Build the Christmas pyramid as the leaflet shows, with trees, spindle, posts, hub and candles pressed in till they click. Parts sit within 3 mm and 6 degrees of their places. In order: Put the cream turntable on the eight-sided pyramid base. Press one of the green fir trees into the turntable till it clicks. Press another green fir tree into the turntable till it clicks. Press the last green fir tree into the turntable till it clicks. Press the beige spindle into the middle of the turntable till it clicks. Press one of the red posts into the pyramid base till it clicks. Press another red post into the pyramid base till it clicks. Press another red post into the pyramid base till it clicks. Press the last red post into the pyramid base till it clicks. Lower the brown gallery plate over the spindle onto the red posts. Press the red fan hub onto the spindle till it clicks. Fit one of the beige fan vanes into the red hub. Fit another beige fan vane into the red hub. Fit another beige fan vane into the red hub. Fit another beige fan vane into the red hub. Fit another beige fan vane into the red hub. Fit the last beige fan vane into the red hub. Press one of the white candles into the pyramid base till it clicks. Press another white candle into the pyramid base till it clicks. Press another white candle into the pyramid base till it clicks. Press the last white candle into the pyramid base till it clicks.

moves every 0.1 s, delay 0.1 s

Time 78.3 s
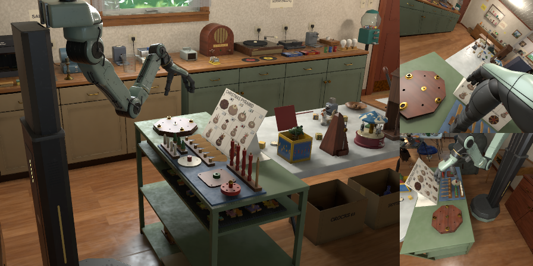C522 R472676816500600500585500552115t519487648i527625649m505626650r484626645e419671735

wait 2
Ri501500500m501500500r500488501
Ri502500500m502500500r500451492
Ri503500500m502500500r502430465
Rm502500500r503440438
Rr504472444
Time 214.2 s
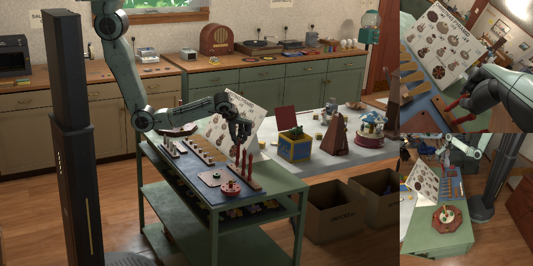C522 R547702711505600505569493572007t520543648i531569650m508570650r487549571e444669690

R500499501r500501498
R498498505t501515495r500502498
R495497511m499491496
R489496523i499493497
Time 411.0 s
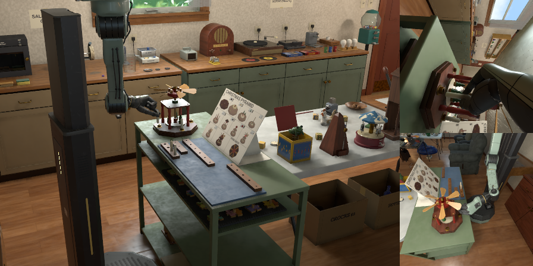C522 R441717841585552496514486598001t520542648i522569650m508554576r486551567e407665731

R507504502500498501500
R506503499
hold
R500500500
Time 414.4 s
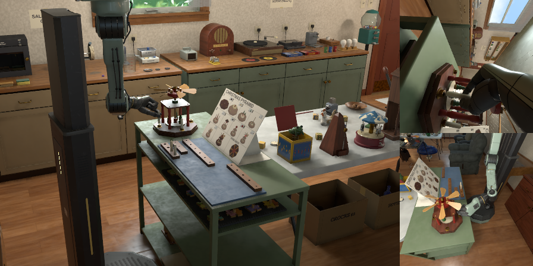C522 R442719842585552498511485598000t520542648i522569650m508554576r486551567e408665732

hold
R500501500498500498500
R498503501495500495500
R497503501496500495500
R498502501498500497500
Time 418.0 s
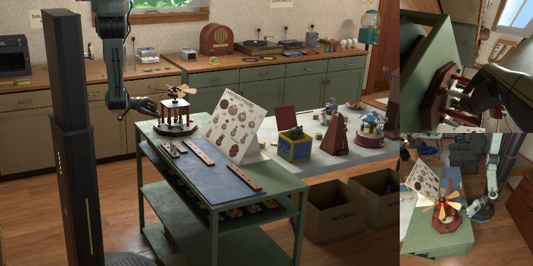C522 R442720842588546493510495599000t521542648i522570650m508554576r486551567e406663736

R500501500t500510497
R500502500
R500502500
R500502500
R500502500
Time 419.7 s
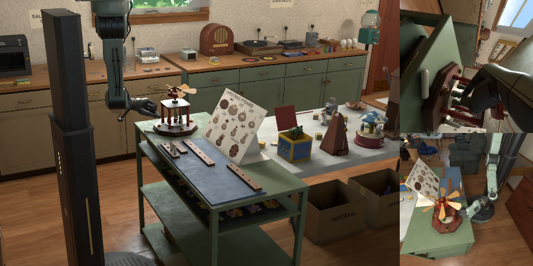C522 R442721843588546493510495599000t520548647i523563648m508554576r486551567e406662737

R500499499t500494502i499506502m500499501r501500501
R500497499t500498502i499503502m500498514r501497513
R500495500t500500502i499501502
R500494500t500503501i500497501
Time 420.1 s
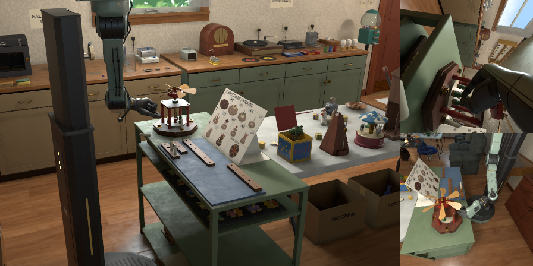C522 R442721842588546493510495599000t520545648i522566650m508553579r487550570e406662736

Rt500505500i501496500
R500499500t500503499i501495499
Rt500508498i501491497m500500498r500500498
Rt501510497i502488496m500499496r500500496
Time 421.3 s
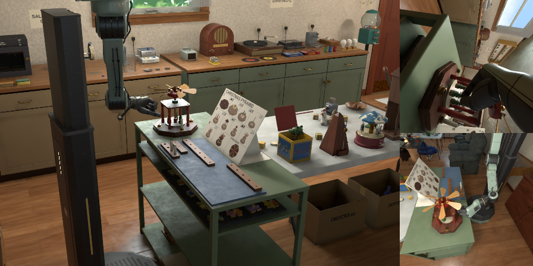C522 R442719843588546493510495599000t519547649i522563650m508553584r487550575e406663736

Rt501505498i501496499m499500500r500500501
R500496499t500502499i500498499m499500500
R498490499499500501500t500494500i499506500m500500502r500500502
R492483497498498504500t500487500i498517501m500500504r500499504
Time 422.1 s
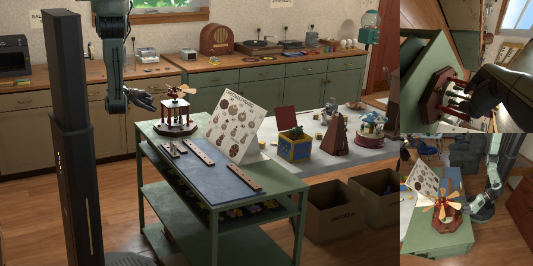C522 R434709839581558493506503600012t519534648i521578650m508552589r487548580e407665730

R466482485493498516500
R464485484494498517500
R462489482494497517500
R459494479493496517500
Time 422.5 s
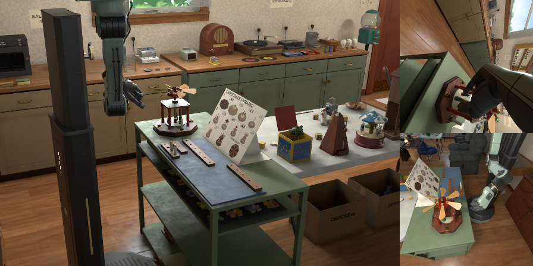C522 R418702832565575491498513599012t519534648i520579650m508552590r487548580e406667726

R456498478493495517500
R456502478493495516500
R456505477493495516500t500501500
R458508478493494514500
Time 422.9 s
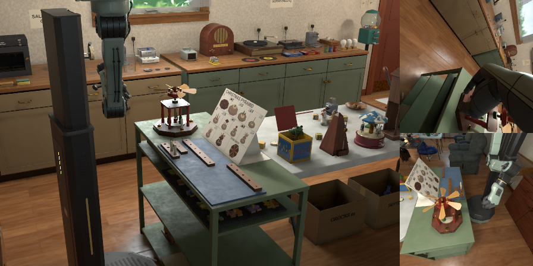C522 R398702822547588488486521597012t519534648i520579650m508552590r487548580e405668723

R462510479494494512500
R470510484495496510500
R481509490496498507500
R491506495
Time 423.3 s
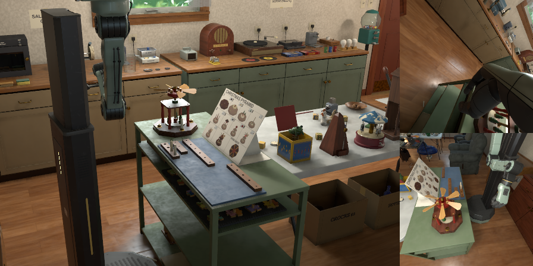C522 R384706814535593485475525594012t519535648i520579650m508552590r487548580e405669719

R497503498
hold
hold
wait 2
B496500500
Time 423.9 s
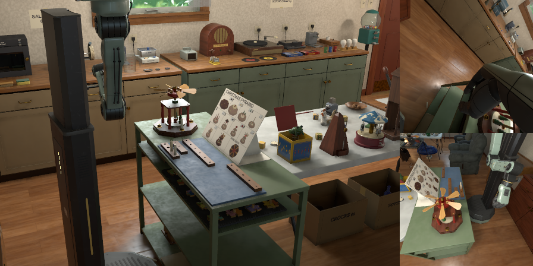C522 R382707813532593483474526593012t519535648i520579650m508552590r487548580e405669719

B486500500
B472500500
R497499498500499500500 B460500500
B454500500
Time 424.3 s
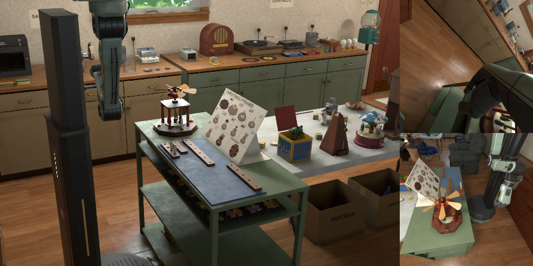C522 R379707811531593482474526593012t519535648i520579650m508552590r487548580e400669716

B455500500
B462500499
B473500499
B487500500
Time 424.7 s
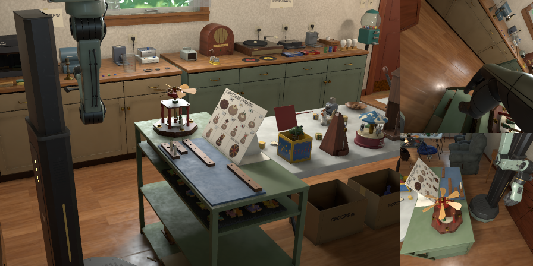C522 R359707800532593483473526593012t519535648i520579650m508552590r487548580e384669706

hold
hold
hold
hold
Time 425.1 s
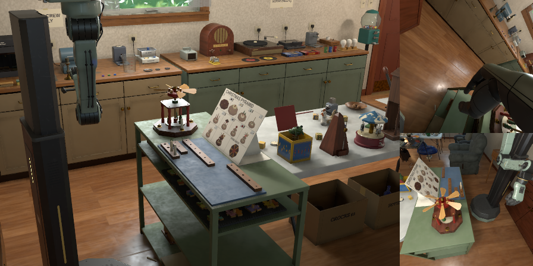C522 R358707798532593483473526593012t519535648i520579650m508552590r487548580e381669704

hold
R502494500501501499500t500497501i499503500
R506488502502502497500
R513487505503504493500
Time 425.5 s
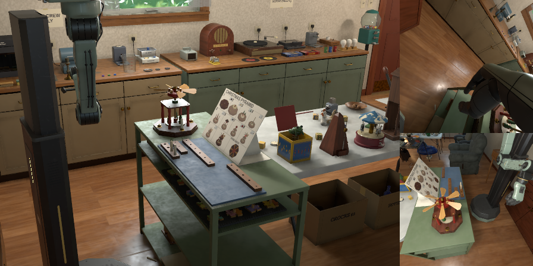C522 R357707798532593483473526593012t519535648i520579650m508552590r487548580e381669704

R521490508504507489500i500501500
R530503511505508487500
R536517513506507486500
R539528513507506486500
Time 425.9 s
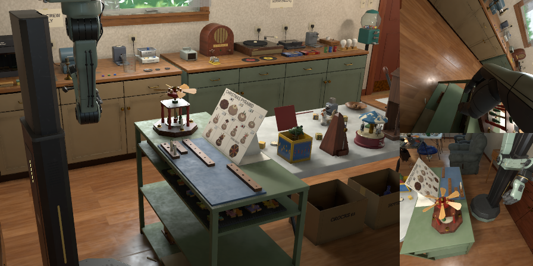C522 R367703802544589485486523596016t519532649i520581650m508552590r487548580e380668705

R539535511507505487500
R538540509506504488500
R537541508506504489500
R536542507506503490500
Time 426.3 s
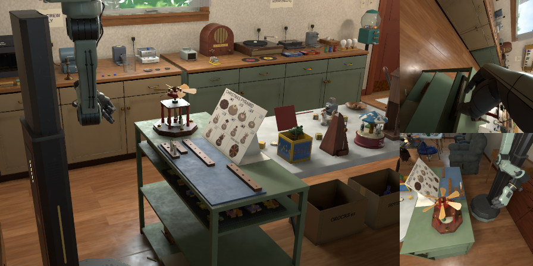C522 R385717807559580488498516599016t519532649i520581650m508552590r487548580e382669703

R535542505506503490500
R534542503506503490500
R533541503506502491500
R528539501505502493500
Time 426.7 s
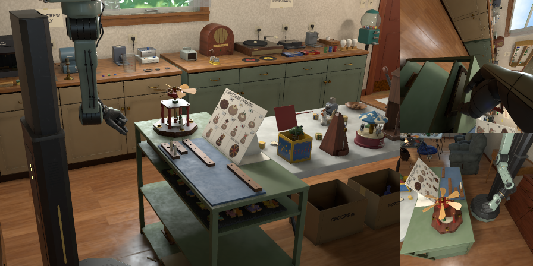C522 R401735810570571490506508600016t519532649i520581650m508552590r487548580e384669705

R524536500504502494500
R518529500504501495500
R510521499
R504512499
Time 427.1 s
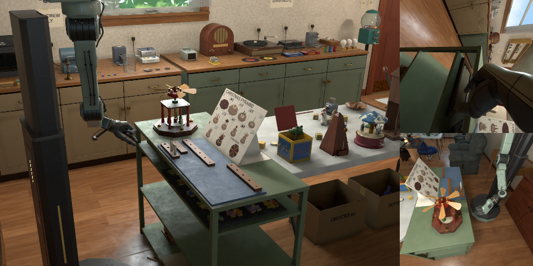C522 R412750811576564492510501600016t519532649i520581650m508552590r487548580e384667712

hold
R500501500
R500501500500500500500
hold
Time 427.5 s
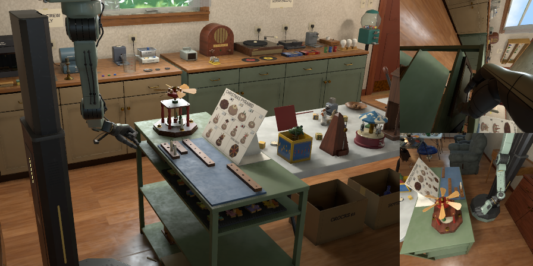C522 R413753811576564493509500600016t519532649i520581650m508552590r487548580e384666713

hold
hold
hold
R500503499e500504500
R500507500e500507500
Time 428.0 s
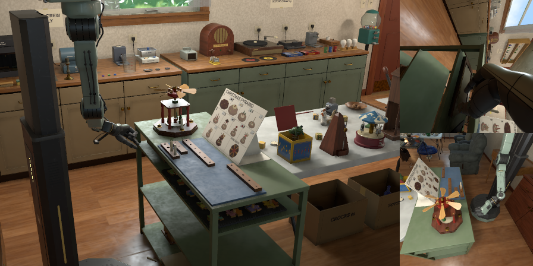C522 R413753811576564493509500600016t519532649i520581650m508552590r487548580e384666714

R500510500e500511500
R500513500e500514500
R500516500e500517500
R500519500e500519500
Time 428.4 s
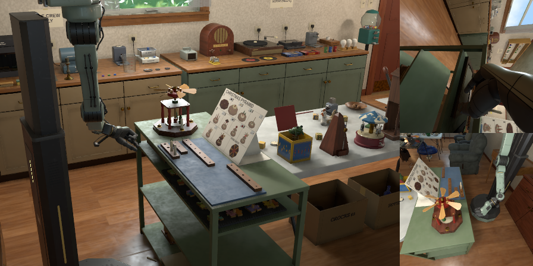C522 R413757811576564493509500600016t519532649i520581650m508552590r487548580e384670714

R500522500e500520502
R500525500e499519504
R500525500e499519504
R500521500e500520501
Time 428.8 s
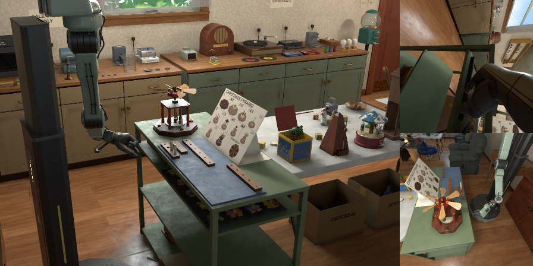C522 R413767811576564493509500600016t519532649i520581650m508552590r487548580e383678715

R500519500e500520500
R500519500e500520499
R500519500e500521499
R500520500e500521499
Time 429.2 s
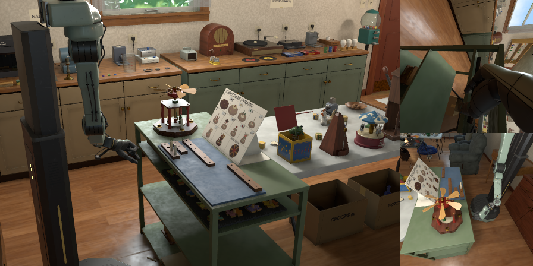C522 R413775811576564493509500600016t519532649i520581650m508552590r487548580e383687715

R500521500e500520500
R500520500e500520500
R500520500e500520500
R500520500e500521500
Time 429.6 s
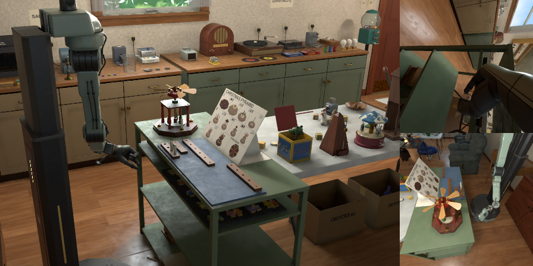C522 R413785811576564493509500600016t519532649i520581650m508552590r487548580e383696715

R500521500e500521500
R500520500e500521499
R500519500e500521499
R500519500e500521499
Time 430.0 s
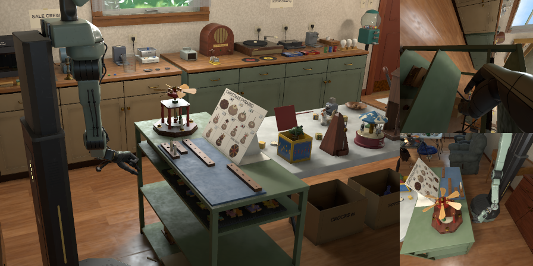C522 R413793811576564493509500600016t519532649i520581650m508552590r487548580e383705715

R500521500e500520501
R500521500e500520501
R500520500e500520500
R500519500e500521499
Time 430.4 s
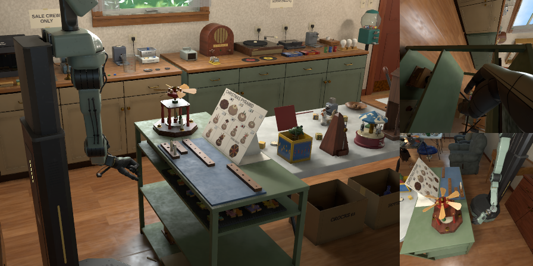C522 R413803811576564493509500600016t519532649i520581650m508552590r487548580e383714715

R500521499e500521500
R500520500e500520500
R500519500e500520500
R500518500e500520499
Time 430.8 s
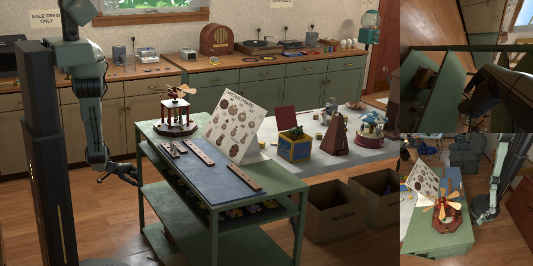C522 R413812811576564493509500600016t519532649i520581650m508552590r487548580e383723715

R500520500e500520500
R500521500e500520501
R500520500e500520500
R500519500e500520499
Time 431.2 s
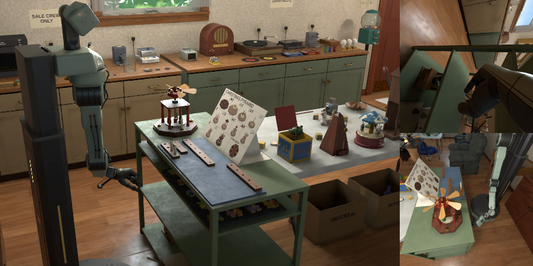C522 R413821811576564493509500600016t519532649i520581650m508552590r487548580e383732715

R500519500e500520499
R500520500e500520499
R500520500e500520500
R500520500e500520500
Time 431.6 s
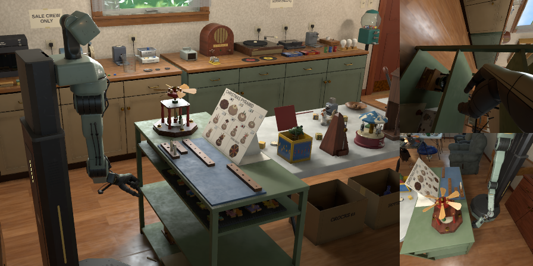C522 R413830811576564493509500600016t519532649i520581650m508552590r487548580e383741715

R500520500e500520500
R500520500e500521499
R500520500e500521499
R500520499e500521499
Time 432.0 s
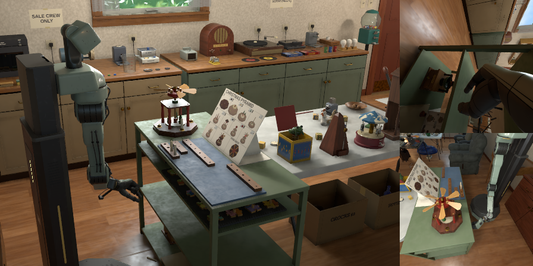C522 R413839811576564493509500600016t519532649i520581650m508552590r487548580e383750715

R500519499e500521499
R500516500e501521497
R500513500e501520495
R500509500e501514497
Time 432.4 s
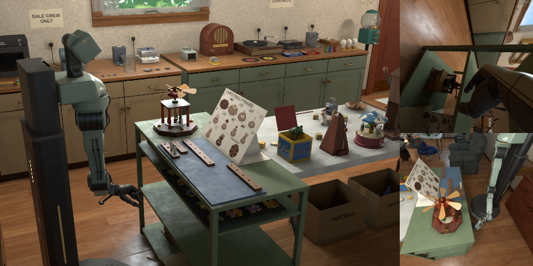C522 R413847811576564493509500600016t519532649i520581650m508552590r487548580e383759714

R500506500e500507500
hold
hold
hold
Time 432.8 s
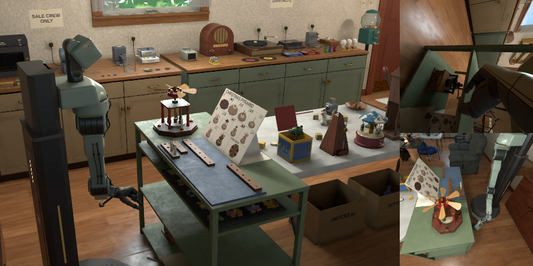C522 R413850811576564493509500600016t519532649i520581650m508552590r487548580e384763713

hold
hold
R500503500e500503500
R500507500e500507500
R501511500e500512500
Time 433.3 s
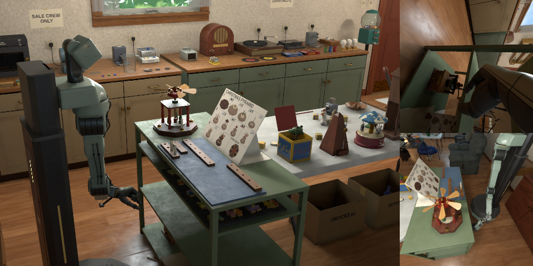C522 R413851811576564493509500600016t519532649i520581650m508552590r487548580e384763714

R500515500e500515500
R500518500e500518500
R500521500e500519501
R500524500e499519504
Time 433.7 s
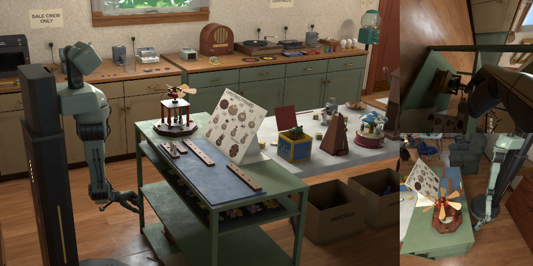C522 R413858811576564493509500600016t519532649i520581650m508552590r487548580e383769714

R500524500e499519504
R500523500e499519502
R500521500e500520500
R500519500e500521499
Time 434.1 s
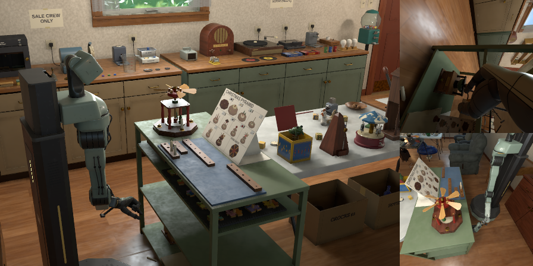C522 R413868811576564493509500600016t519532649i520581650m508552590r487548580e383778715

R500520500e500521499
R500521500e500521500
R500521500e500520501
R500519500e500520500
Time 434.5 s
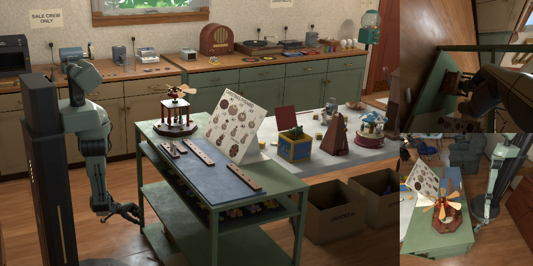C522 R413876811576564493509500600016t519532649i520581650m508552590r487548580e383787715

R500519500e500520499
R500519500e500521499
R500521500e500520500
R500520500e500520500
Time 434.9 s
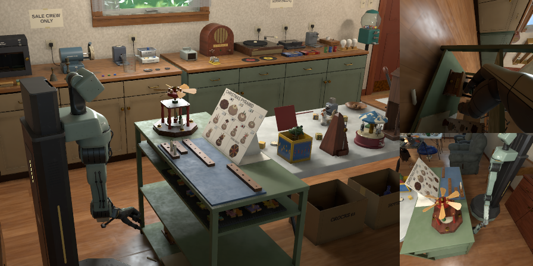C522 R413886811576564493509500600016t519532649i520581650m508552590r487548580e383796715

R500519500e500520499
R500519500e500520499
R500521500e500520501
R500521500e500520500
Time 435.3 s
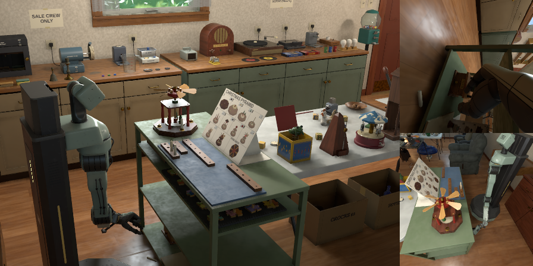C522 R413895811576564493509500600016t519532649i520581650m508552590r487548580e383805715

R500521500e500520500
R500520500e500520499
R500520500e500520500
R500519500e500520499
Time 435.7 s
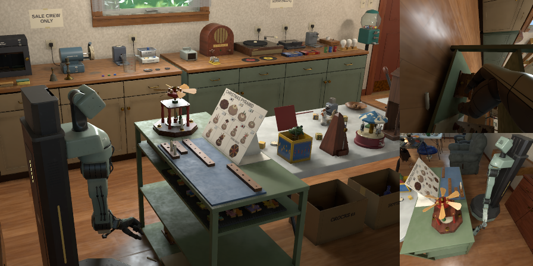C522 R413903811576564493509500600016t519532649i520581650m508552590r487548580e383813715

R500519500e500520499
R500520500e500520500
R500520500e500520500
R500519500e500520499
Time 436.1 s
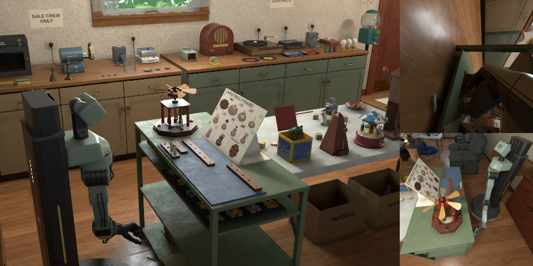C522 R413913811576564493509500600016t519532649i520581650m508552590r487548580e383822715

R500519500e500520499
R500520500e500520499
R500520500e500521500
R500520500e500521499
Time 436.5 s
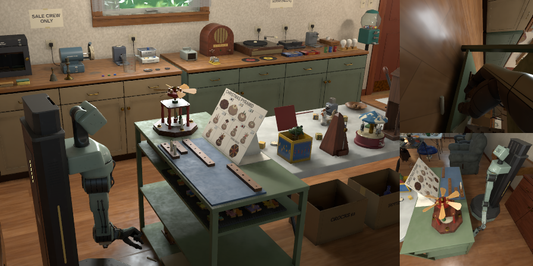C522 R413921811576564493509500600016t519532649i520581650m508552590r487548580e383831715

R500520500e500521499
R500518500e500522497
R500515499e501523495
R500511499e501517496
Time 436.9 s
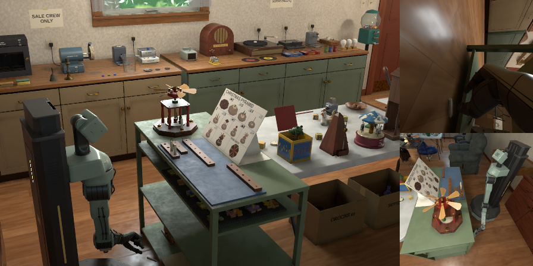C522 R413929811576564493509500600016t519532649i520581650m508552590r487548580e383841715

R500507500e500509499
hold
hold
hold
hold
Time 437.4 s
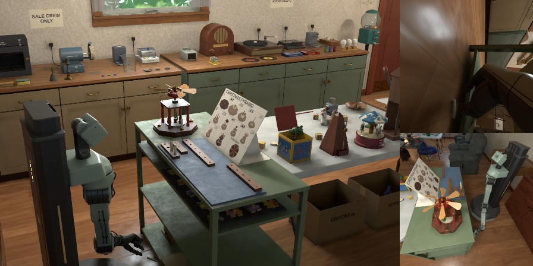C522 R413932811576564493509500600016t519532649i520581650m508552590r487548580e384845713

R505502500501502501500
R511504499501504503500
R515506499501506505500
R517506498501506505500
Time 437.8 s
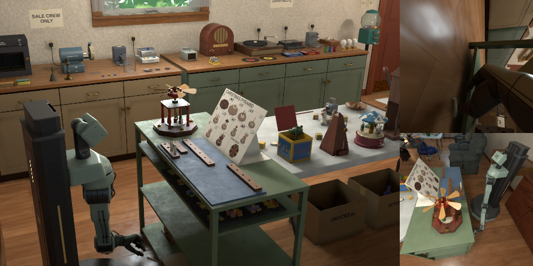C522 R415933811575566491512500599016t519532649i520581650m508552590r487548580e384845714

R517506498501506505500
R517506498501507505500
R515507499501506505500
R511508500501504504500
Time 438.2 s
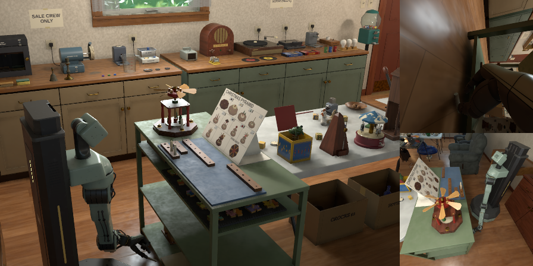C522 R423936810567572484524500597016t519532649i520581650m508552590r487548580e387844717

R506509500
R502509500
R500506500500500500500
hold
